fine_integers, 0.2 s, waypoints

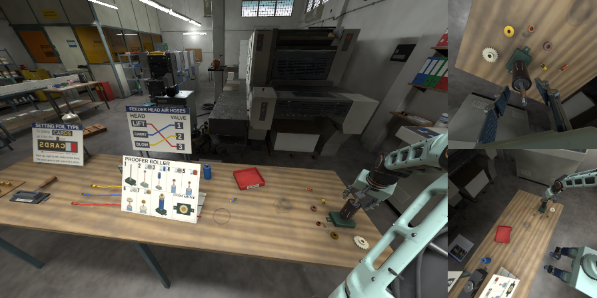R 493 -394 168, 27 -21 -94, 65 76 1, 66. Base. Camera 8 145 730, 82 9 -56, 11 -99 0
49289,-39407,16752,9726,26334,-1580,6633,0,0,0

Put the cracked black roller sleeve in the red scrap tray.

49219,-39299,14355,9728,26312,-1612,6630,-1,4,1
